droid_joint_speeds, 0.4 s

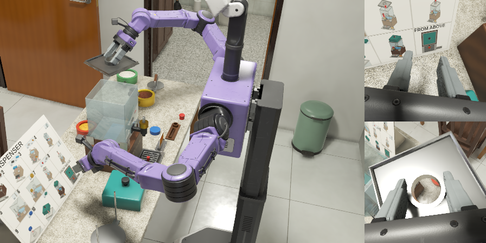R joints 120 53 81 104 89 65 -12, 571 -116 389, 48 51 -71, 73 -69 -1, 56. L joints 143 86 23 121 65 38 7, 532 314 157, 64 -30 -71, -42 -91 0, 40. Torso joints 818. Base. Camera -57 1389 1206, 16 -80 -57, -97 -23 5

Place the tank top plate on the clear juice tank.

[-0.12, -0.47, 0.25, -0.16, 0.28, 0.06, -0.32, 0.51, 0.00, -0.01, 0.00, 0.00, 0.00, 0.00, 0.01, 0.57, 0.000, 0.000, 0.000, 0.000]
